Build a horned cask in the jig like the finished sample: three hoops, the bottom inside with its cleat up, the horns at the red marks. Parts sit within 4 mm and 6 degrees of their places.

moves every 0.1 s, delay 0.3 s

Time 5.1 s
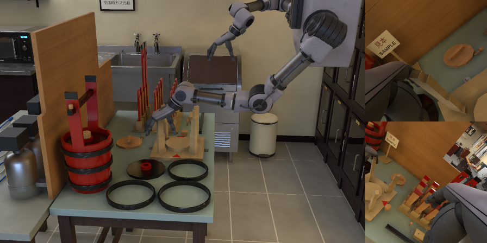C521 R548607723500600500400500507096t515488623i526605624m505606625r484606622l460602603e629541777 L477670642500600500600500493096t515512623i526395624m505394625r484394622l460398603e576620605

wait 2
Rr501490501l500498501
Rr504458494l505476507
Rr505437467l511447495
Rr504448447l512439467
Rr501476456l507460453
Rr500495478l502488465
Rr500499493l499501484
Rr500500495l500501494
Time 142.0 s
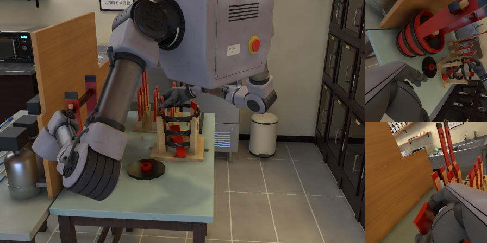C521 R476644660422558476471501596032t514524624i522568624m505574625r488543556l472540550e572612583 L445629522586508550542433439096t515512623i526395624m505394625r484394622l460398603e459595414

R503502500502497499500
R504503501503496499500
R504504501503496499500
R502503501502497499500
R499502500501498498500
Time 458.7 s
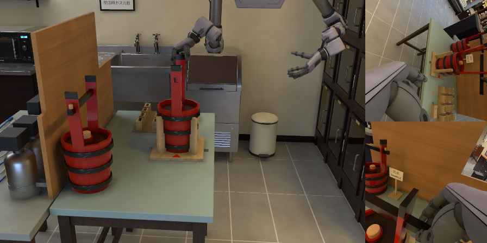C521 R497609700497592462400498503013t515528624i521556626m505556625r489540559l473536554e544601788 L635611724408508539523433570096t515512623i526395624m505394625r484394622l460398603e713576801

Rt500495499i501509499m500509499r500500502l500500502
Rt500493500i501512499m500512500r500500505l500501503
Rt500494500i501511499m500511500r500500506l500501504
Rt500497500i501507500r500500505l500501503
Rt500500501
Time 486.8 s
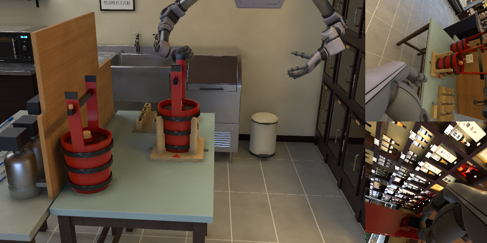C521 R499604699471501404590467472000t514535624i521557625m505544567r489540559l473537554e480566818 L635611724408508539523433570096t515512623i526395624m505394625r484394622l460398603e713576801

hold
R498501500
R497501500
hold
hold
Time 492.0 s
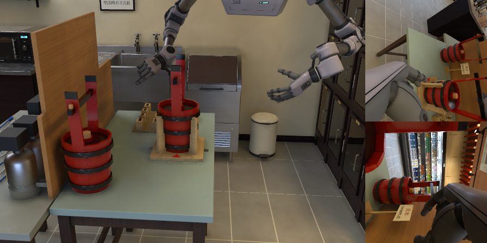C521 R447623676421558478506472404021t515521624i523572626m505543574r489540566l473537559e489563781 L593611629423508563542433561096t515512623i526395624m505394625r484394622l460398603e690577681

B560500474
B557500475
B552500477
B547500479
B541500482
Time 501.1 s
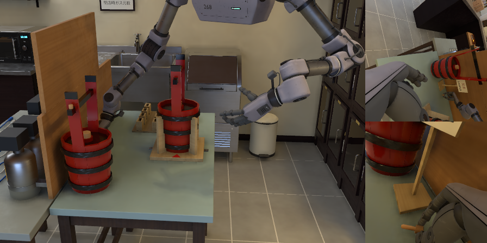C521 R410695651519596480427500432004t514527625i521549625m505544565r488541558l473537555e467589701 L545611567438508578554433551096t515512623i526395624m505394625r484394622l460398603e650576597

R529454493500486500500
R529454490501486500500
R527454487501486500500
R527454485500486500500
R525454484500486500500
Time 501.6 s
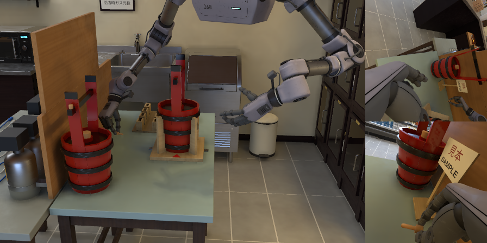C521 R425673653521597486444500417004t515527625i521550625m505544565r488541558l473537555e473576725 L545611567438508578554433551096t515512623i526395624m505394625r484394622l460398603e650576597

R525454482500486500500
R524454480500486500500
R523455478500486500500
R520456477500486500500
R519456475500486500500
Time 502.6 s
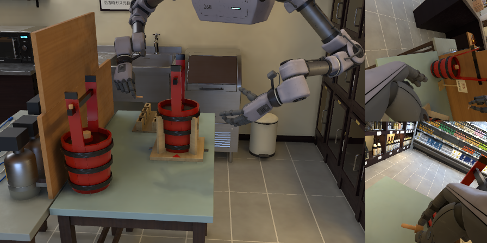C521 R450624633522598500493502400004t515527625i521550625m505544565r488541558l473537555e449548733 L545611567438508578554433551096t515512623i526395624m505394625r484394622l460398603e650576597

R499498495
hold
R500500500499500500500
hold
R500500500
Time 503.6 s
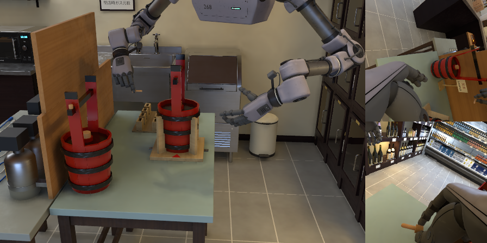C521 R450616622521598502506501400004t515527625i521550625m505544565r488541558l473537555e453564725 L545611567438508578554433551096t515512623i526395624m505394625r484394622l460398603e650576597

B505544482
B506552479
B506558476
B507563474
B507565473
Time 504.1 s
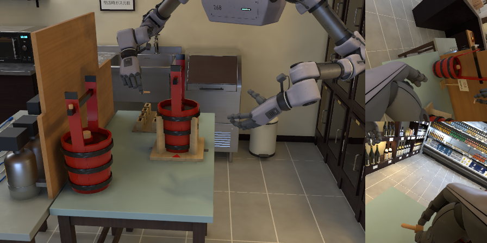C521 R461616617521598501501501400004t515527625i521550625m505544565r488541558l473537555e468564719 L553611558441508580556433548096t515512623i526395624m505394625r484394622l460398603e659577583

B508567472
B507565473
B507564474
B507558476
B506555477
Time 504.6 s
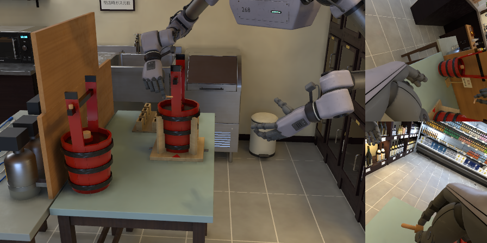C521 R484616602522598499491501400004t515527625i521550625m505544565r488541558l473537555e501564704 L570611535449508586561433543096t515512623i526395624m505394625r484394622l460398603e678577550

B505547480
B504540483
B503531487
B502520492
B501510496
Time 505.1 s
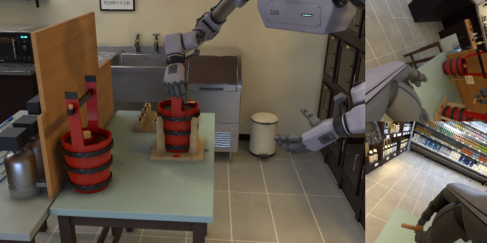C521 R504616587521598497482501402004t515527625i521550625m505544565r488541558l473537555e530564687 L584611512457508590564433537096t515512623i526395624m505394625r484394622l460398603e693577517

hold
hold
hold
hold
R499500500500501501500
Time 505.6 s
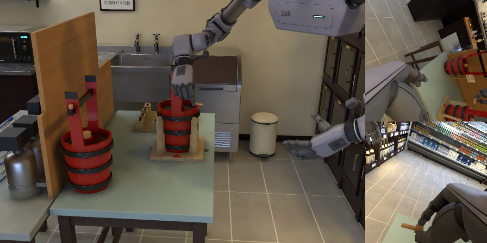C521 R510616582521598497479501402004t515527625i521550625m505544565r488541558l473537555e539564681 L587611505460508591565433535096t515512623i526395624m505394625r484394622l460398603e697576507

R492498498500506506500
R485496496501512512500
R480494496503517516500
R477492497504519519500
R476490502505520520500
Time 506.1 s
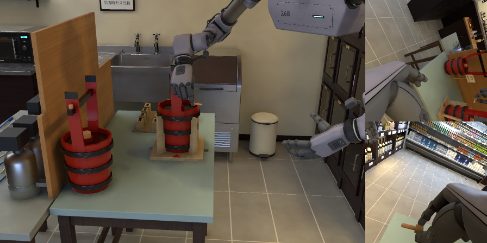C521 R508615582517598496476500403004t515527625i521550625m505544565r488541558l473537555e541566681 L587611505460508591565433535096t515512623i526395624m505394625r484394622l460398603e696576507

R478489509507520520500
R481489515509520519500
R486489518511521518500
R490489522513521518500
R493490524514520517500
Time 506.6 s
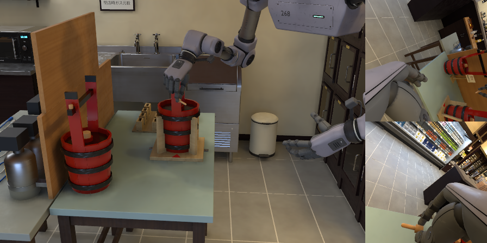C521 R495611583483599503445493417004t515527625i521550625m505544565r488541558l473537555e567590659 L587611505460508591565433535096t515512623i526395624m505394625r484394622l460398603e697576507

R495490525515520516500
R496491525516521515500
R498492524517521513500
R499492525518521512500
R500493526519520511500
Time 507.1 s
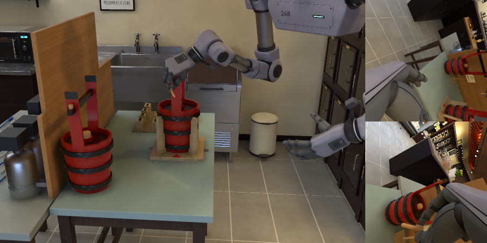C521 R488605596460585534420487441004t515527625i521550625m505544565r488541558l473537555e589597632 L587611505460508591565433535096t515512623i526395624m505394625r484394622l460398603e697576507

R501494526519520510500
R501494526519520508500
R501495526520521506500
R501496526521521505500
R502496527521520503500
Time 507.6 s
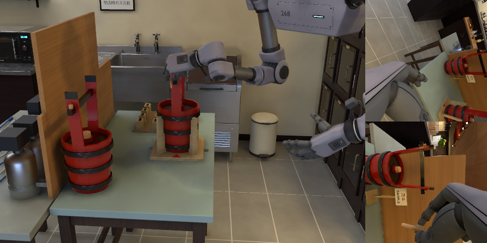C521 R488600611465560572406482470004t515527625i521550625m505544565r488541558l473537555e591598626 L587611505460508591565433535096t515512623i526395624m505394625r484394622l460398603e697576507

R503497527520520501500
R502499524517518500500
R501500517512513500500
R501501510507508499500
R501502504504504499500
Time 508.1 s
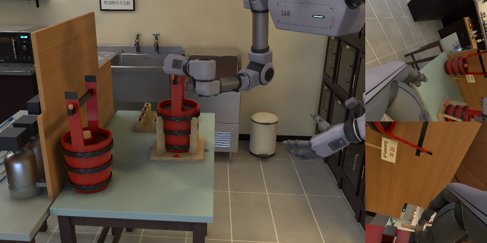C521 R490596627494525597402479499004t515527625i521550625m505544565r488541558l473537555e577599631 L587611505460508591565433535096t515512623i526395624m505394625r484394622l460398603e697576507

R500501501
hold
hold
hold
R500501501500501500500
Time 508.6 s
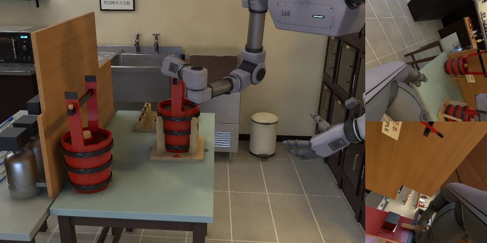C521 R491596632507512599403479510004t515527625i521550625m505544565r488541558l473537555e571599634 L587611505460508591565433535096t515512623i526395624m505394625r484394622l460398603e697576507

R500503501500502500500
R500504501
R500503501500502500500
R501503501
R500503501499500500500
R500504501
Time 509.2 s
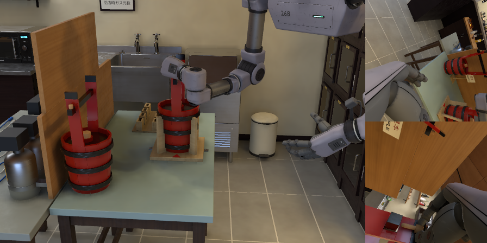C521 R491597632509512599403479512004t515527625i521550625m505544565r488541558l473537555e570599634 L587611505460508591565433535096t515512623i526395624m505394625r484394622l460398603e697576507

R500503501499500500500
hold
hold
hold
R500501500498500500500
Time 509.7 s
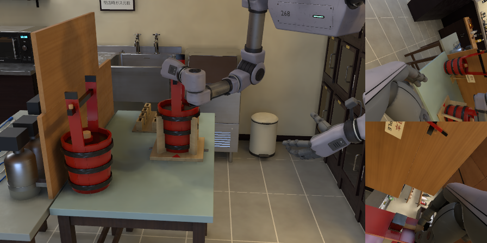C521 R491599633510513599403479513004t515527625i521550625m505544565r488541558l473537555e570599634 L587611505460508591565433535096t515512623i526395624m505394625r484394622l460398603e697576507

R500502501496500501500
R500503501496500501500
R500502502497500500500
R500502502496500500500
R500503501496500501500
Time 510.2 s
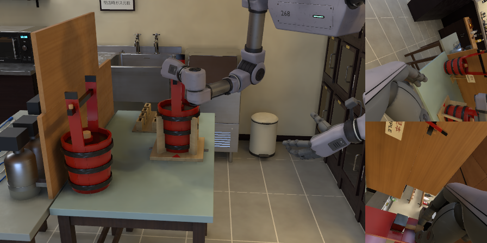C521 R491600633510517598403479514004t515527625i521550625m505544565r488541558l473537555e570599634 L587611505460508591565433535096t515512623i526395624m505394625r484394622l460398603e697576507

R500505501496500501500
R500507501496500500500
R500507501495500500500
R500507501495500500500
R500504501
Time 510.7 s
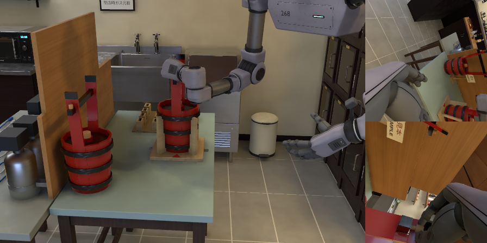C521 R491602634510524596403479515004t515527625i521550625m505544565r488541558l473537555e571599635 L587611505460508591565433535096t515512623i526395624m505394625r484394622l460398603e697576507

hold
hold
R500501501
R500501502
R501500502
hold
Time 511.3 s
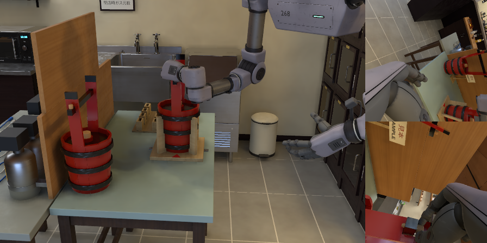C521 R491605634510529595403480516004t515527625i521550625m505544565r488541558l473537555e571599635 L587611505460508591565433535096t515512623i526395624m505394625r484394622l460398603e697576507

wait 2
Rt501504499i500496498
R500500500t499500500i500499500
R500499500t500499500i500501500
R500498500
Rt501499500i500501500
R499498498i500501500
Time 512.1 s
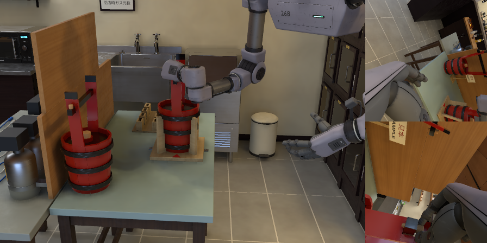C521 R491604635510529595403480516005t514527625i521551625m505544565r488541558l473537555e571599636 L587611505460508591565433535096t515512623i526395624m505394625r484394622l460398603e697576507

R498497489t500495500i500505500
R497496478t500495499i501513500m500500504r500499504l500500502
R497496470t500493499i501516500m500500506r500499506l500501504
R497497465i501514500m500500506
R496499460t501498500m500500505r500500504l500501503
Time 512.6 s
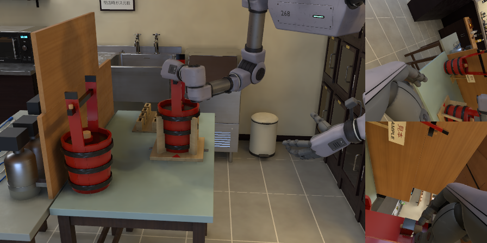C521 R491603633510529595403480516008t515525625i521553625m505544565r488541558l473537555e571599634 L587611505460508591565433535096t515512623i526395624m505394625r484394622l460398603e697576507

R496500458t500501500
R497501463t500503500m500500502r500500502
R498501473t500503500
R499501486t500503500
hold
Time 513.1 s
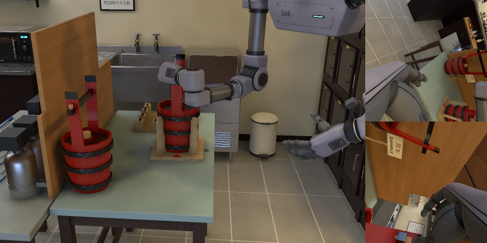C521 R489602613510529595403480517023t515519625i523570625m505543573r489540565l473538559e569601612 L587611505460508591565433535096t515512623i526395624m505394625r484394622l460398603e697577507

hold
hold
hold
hold
hold
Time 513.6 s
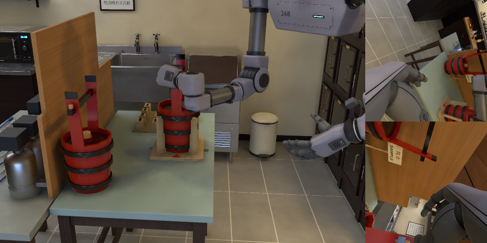C521 R489602605510529595403480516019t515522624i523570625m505543574r489540566l473538559e569600605 L587611505460508591565433535096t515512623i526395624m505394625r484394622l460398603e697576507

R500500501
hold
hold
hold
hold
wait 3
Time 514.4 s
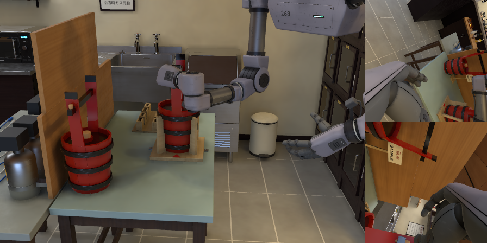C521 R489602605510529595403480516019t515522624i523570625m505543574r489540566l473538559e569600606 L587611505460508591565433535096t515512623i526395624m505394625r484394622l460398603e697576507

hold
hold
hold
hold
hold
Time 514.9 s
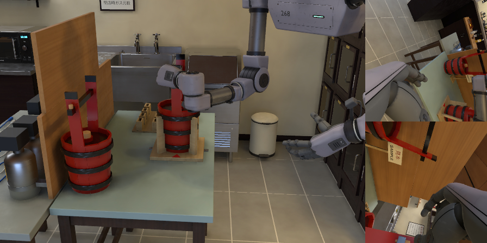C521 R489602605510529595403480516019t515522624i523570625m505543574r489540566l473538559e569600605 L587611505460508591565433535096t515512623i526395624m505394625r484394622l460398603e697576507

done
